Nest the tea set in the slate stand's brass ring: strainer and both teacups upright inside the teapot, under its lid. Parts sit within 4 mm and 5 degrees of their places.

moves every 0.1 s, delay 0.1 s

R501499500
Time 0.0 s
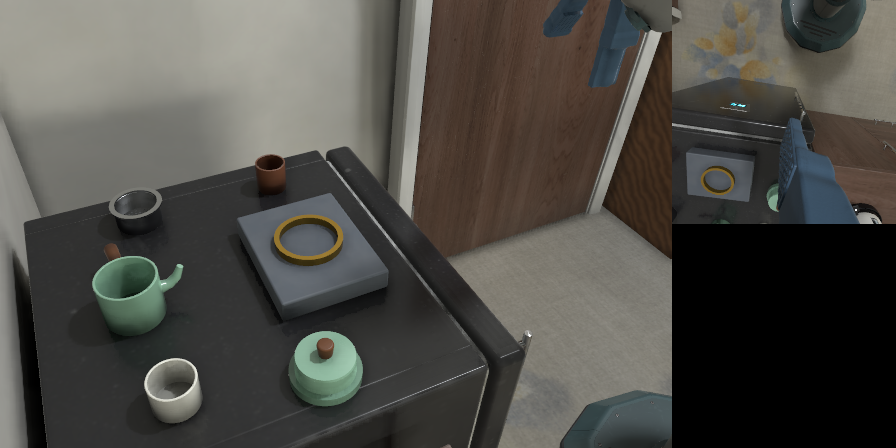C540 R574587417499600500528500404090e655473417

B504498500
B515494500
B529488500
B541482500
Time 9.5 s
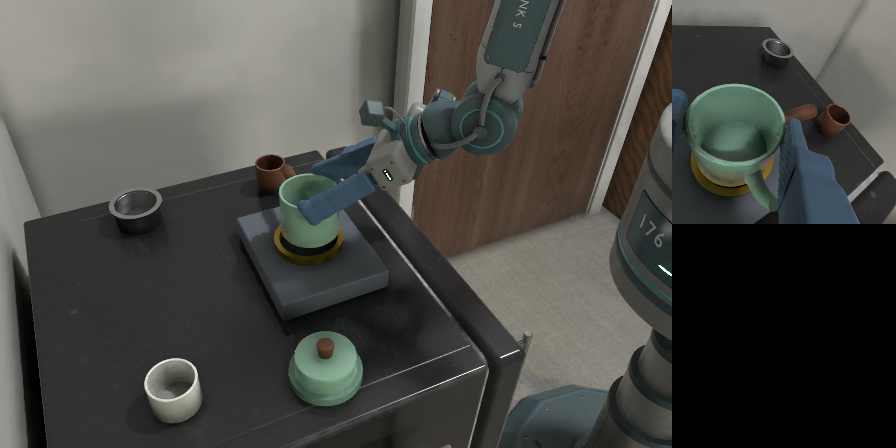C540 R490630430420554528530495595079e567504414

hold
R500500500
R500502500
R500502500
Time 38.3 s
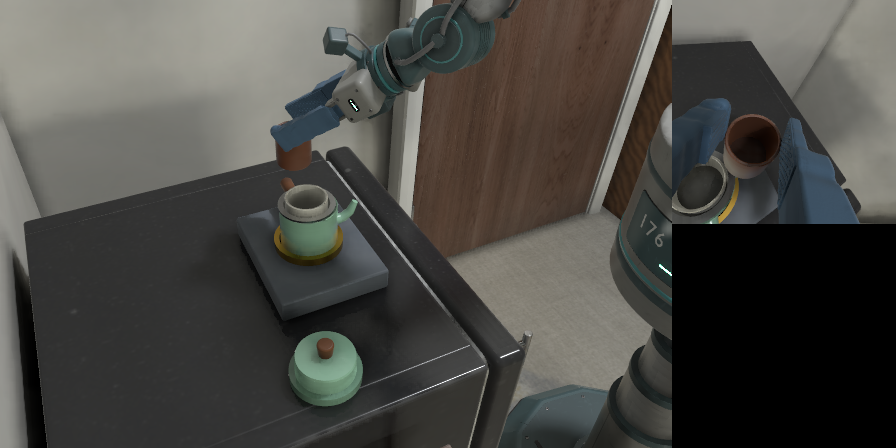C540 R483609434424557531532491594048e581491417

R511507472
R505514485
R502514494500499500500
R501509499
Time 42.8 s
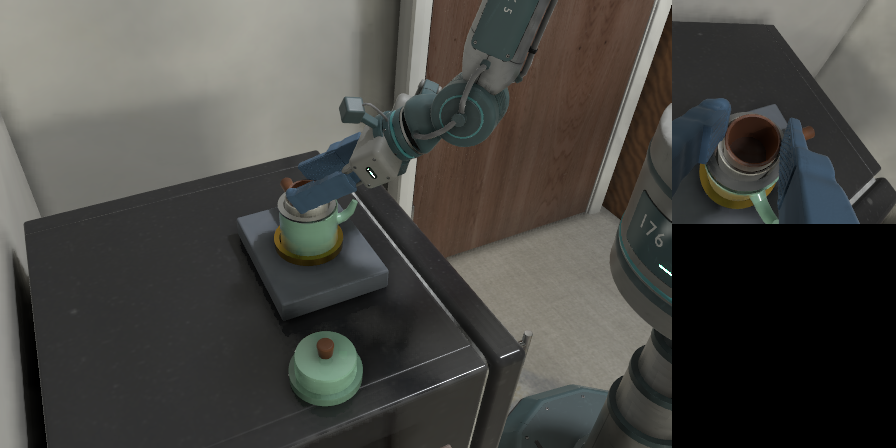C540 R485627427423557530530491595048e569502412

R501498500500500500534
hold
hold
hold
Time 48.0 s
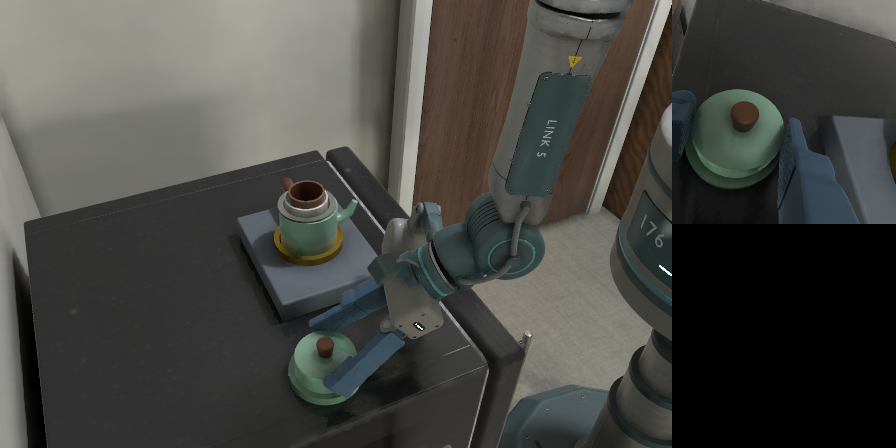C540 R490652377420559498490491599074e562521387

R501474503
R501463506499501500500
R500456514499504500500
R499455524500508500500
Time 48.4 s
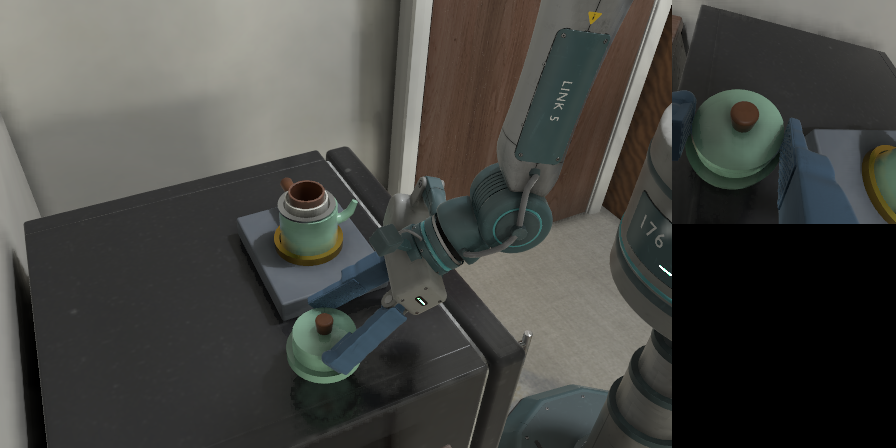C540 R490641379419559498491491599074e566513389

R498458533500510500500
R498465541500510500500
R498470546500510500500
R498472549500511500500
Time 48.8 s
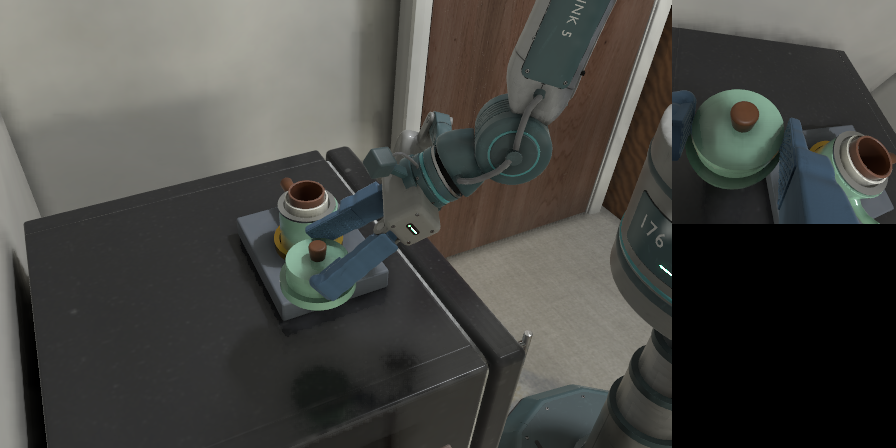C540 R489625393420559509504491600074e575499398

R497472549500511500500
R498473549501511500500
R498477548501510500500
R498483547500510501500
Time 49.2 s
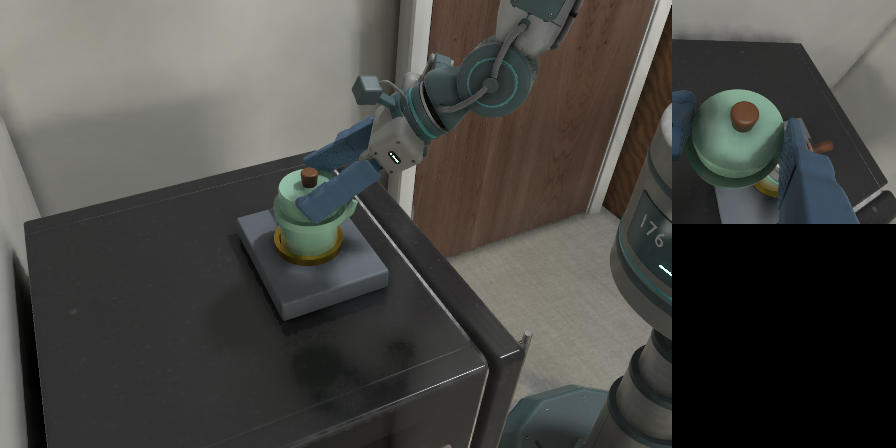C540 R488613414422560521519491598074e581491408

R499494539500508501500
R500509527500506500500
R500518514501504500500
R500517505
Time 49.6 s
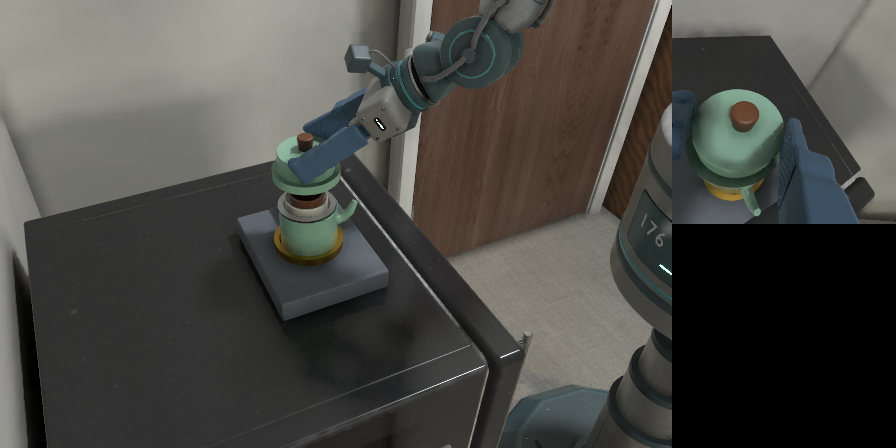C540 R487614429425560529529491595074e581490415

R501510500
R503504499
hold
R501498500
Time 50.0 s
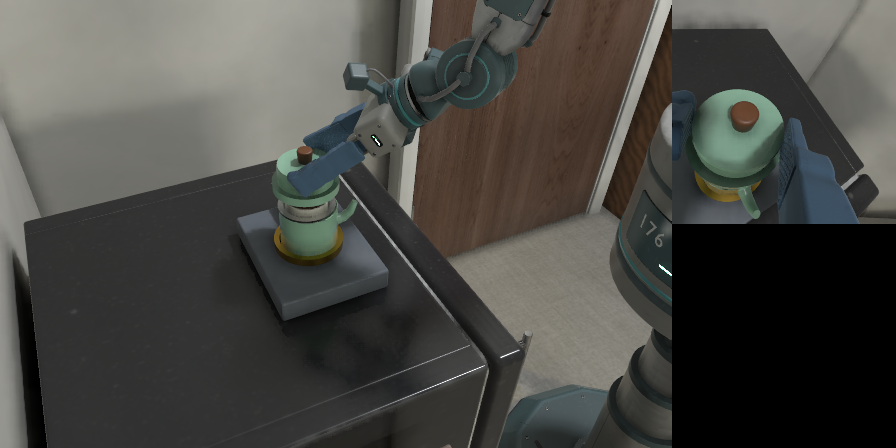C540 R487618429425559530530491595074e577494414

hold
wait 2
R502498499
hold
hold
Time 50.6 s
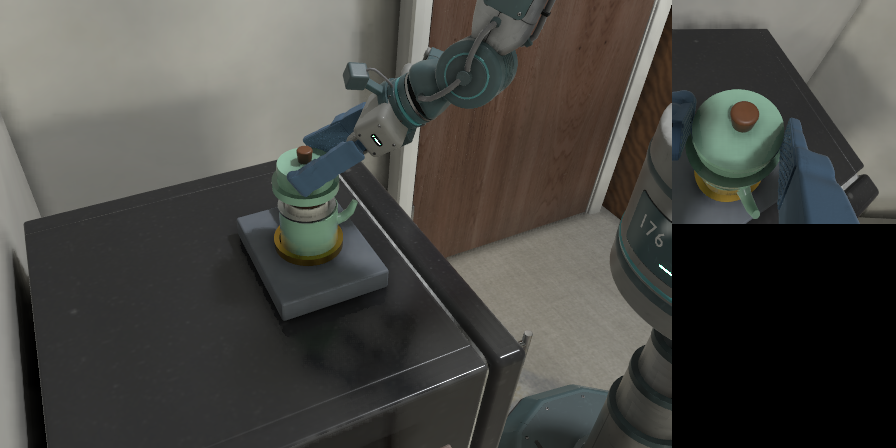C540 R487618429425559530530491595074e577494414

R501498499
hold
R501499499
R501501500
R502502500
R502503500
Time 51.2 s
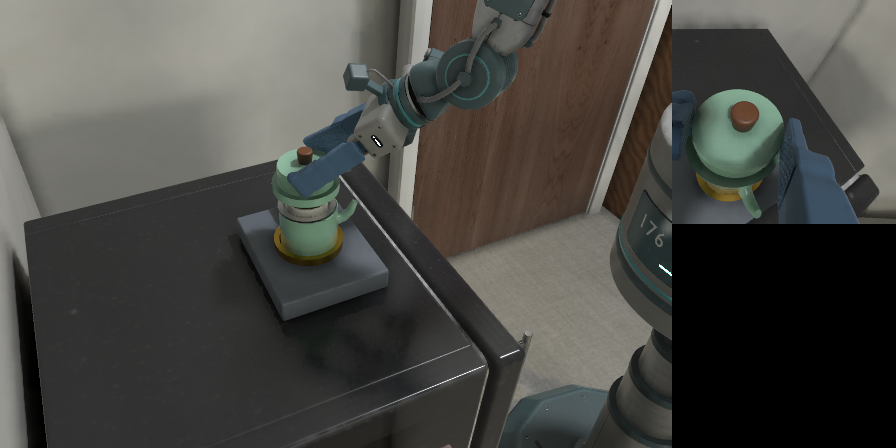C540 R487619429425559530530491595074e577494414

R502504500
R501504499
R502504499
R502503500
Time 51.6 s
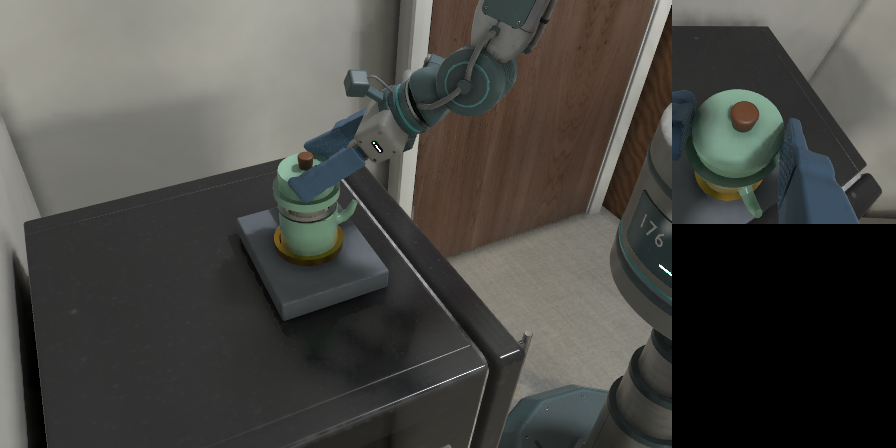C540 R487621429425559530530491595074e575496414

R502503500
R501503500
R501502500
R501502500
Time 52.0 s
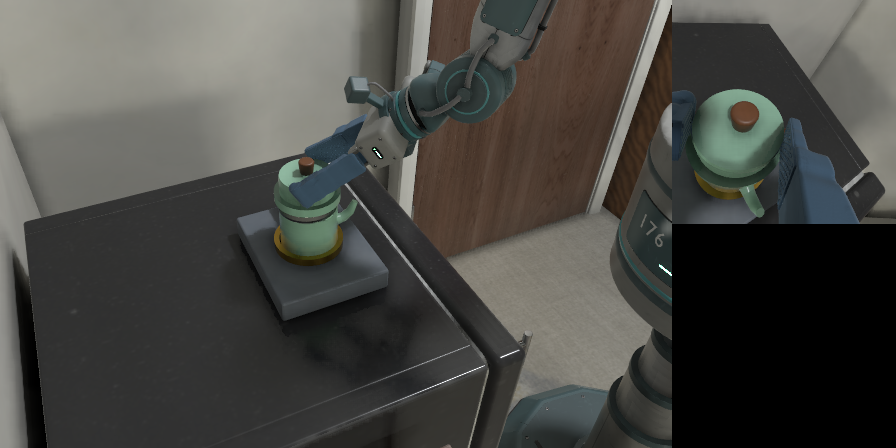C540 R488623429425559530530491595074e574497414

R502502500
R502502499
R501501499
R501501499
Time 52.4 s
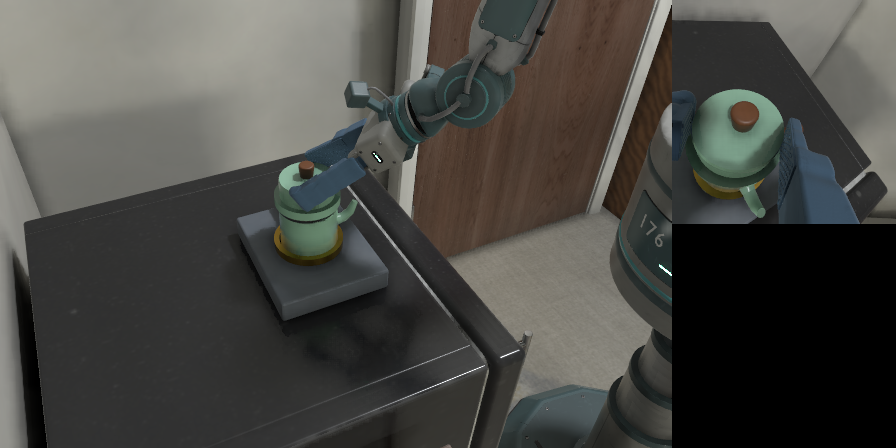C540 R488624429425559530530491595074e573498414

R501501500
R501502500
R501502500
R502502500
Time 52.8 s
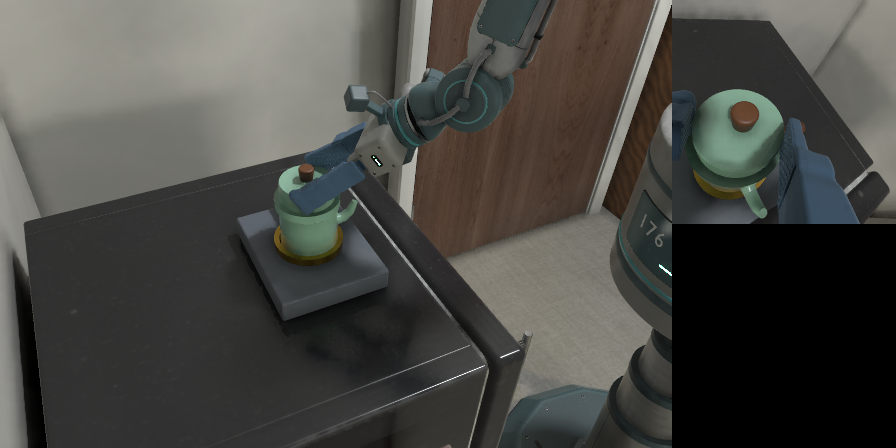C540 R488626429425559530530491595074e572499414

R502503500
R502503500
R501502500
hold
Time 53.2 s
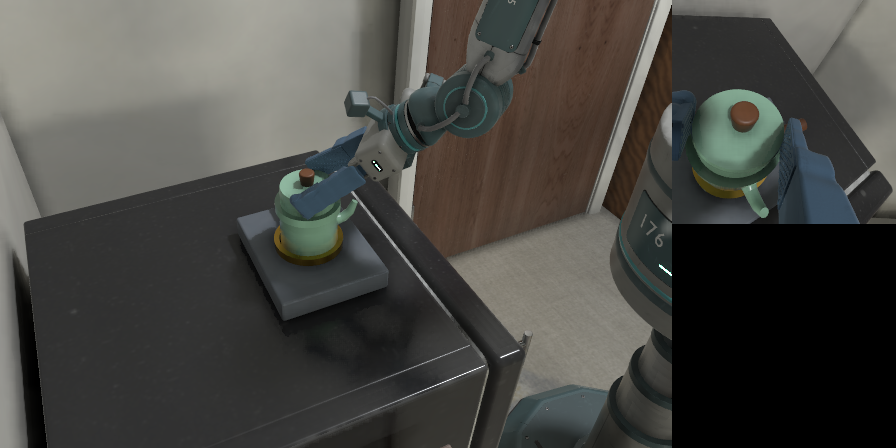C540 R488627429425559530530491595074e570500414

hold
R501499499500500500516
hold
hold
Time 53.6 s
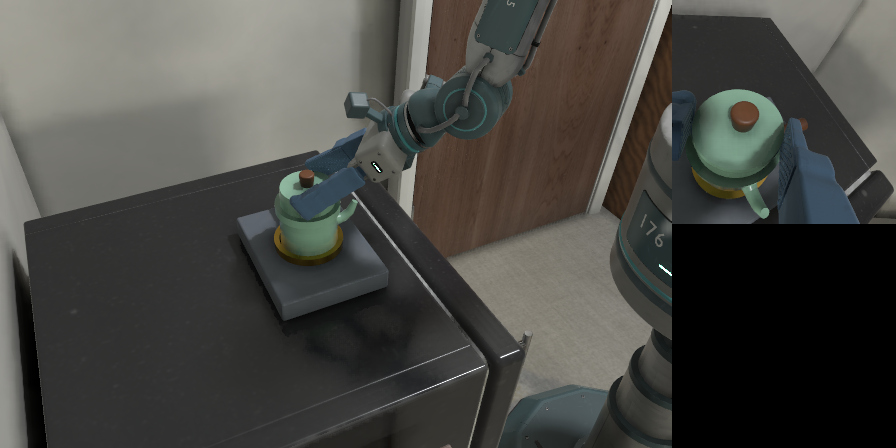C540 R488628429425559530530491595074e570500414

hold
hold
hold
R502490501
R503479502
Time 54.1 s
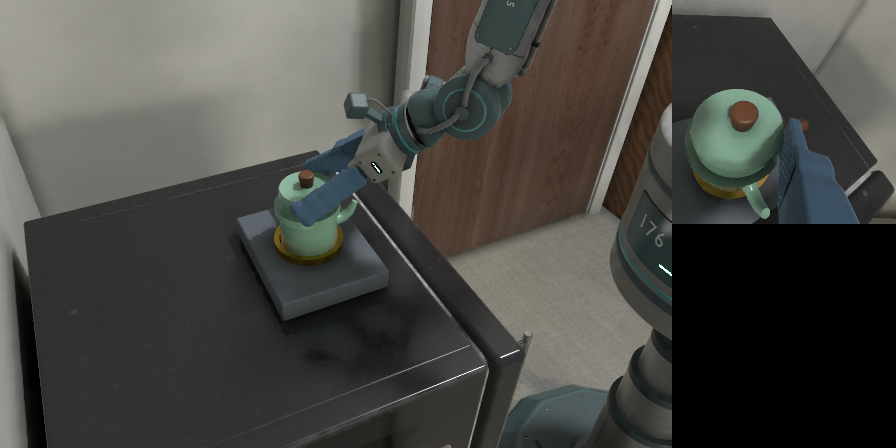C540 R488628429425559529530491595090e571500414

R508467500
R513461497
R518462493
R521467492
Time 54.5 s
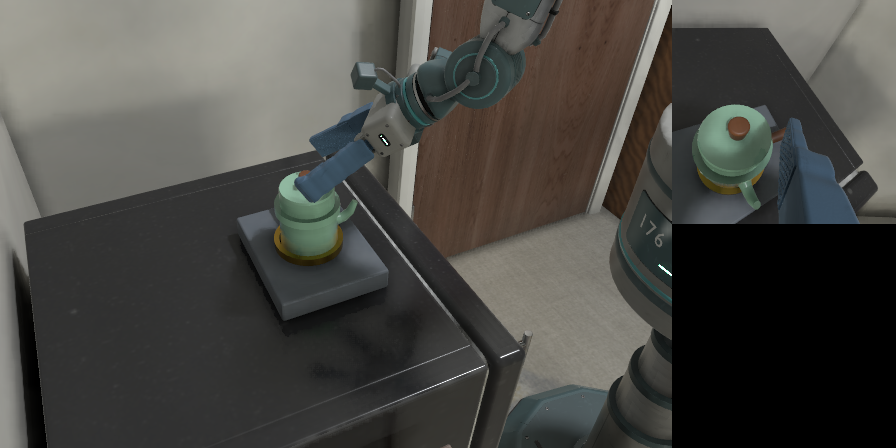C540 R490616429425559529530491595090e580492414

R520474493
R515481495
R508489497
R503496499
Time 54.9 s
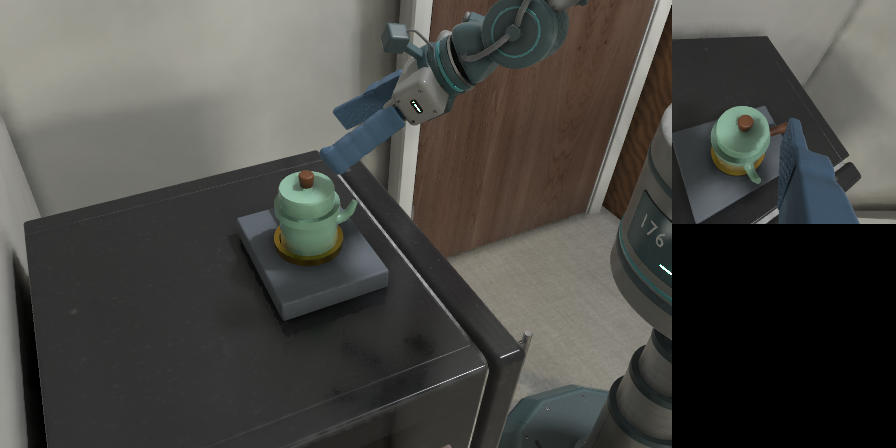C540 R498605426425559529530491595090e592483414

hold
hold
hold
hold
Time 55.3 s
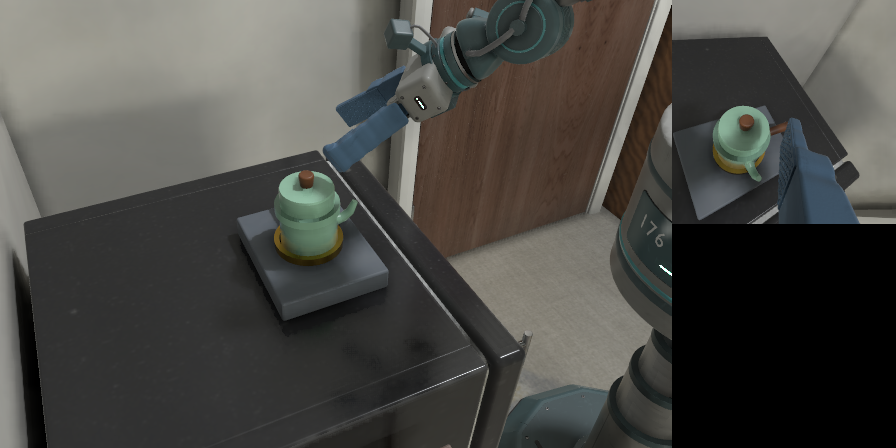C540 R498604426425559529530491595090e593482414

hold
hold
hold
hold
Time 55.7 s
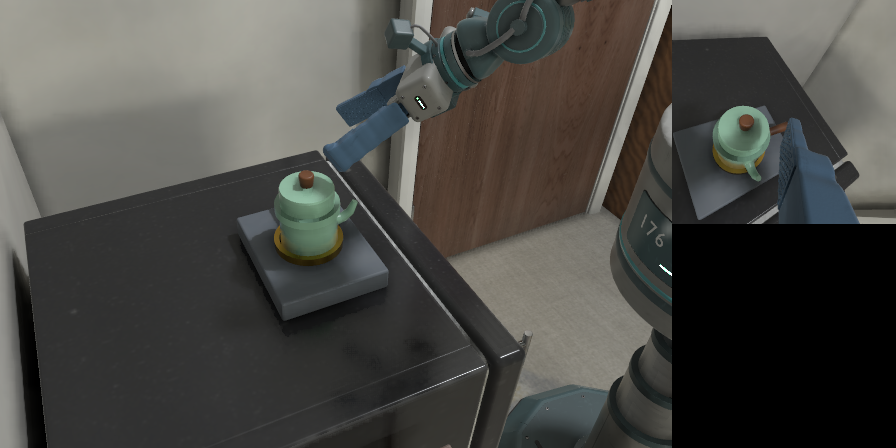C540 R498604426425559529530491595090e593482414

hold
hold
hold
hold
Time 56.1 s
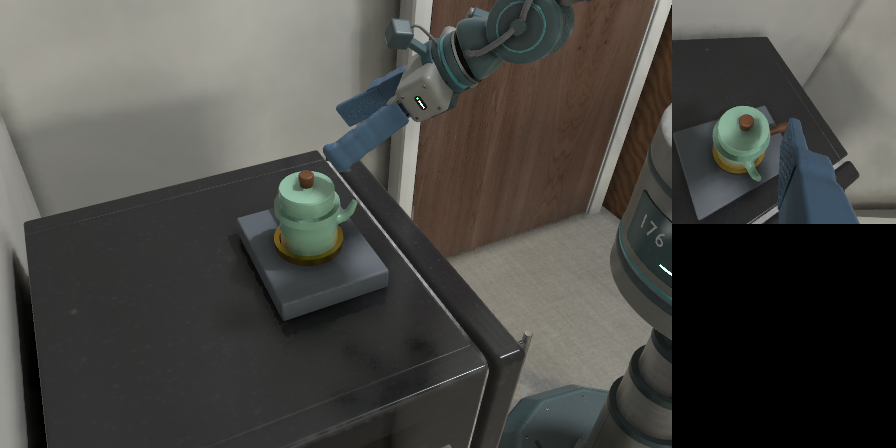C540 R498604426425559529530491595090e593482414

done
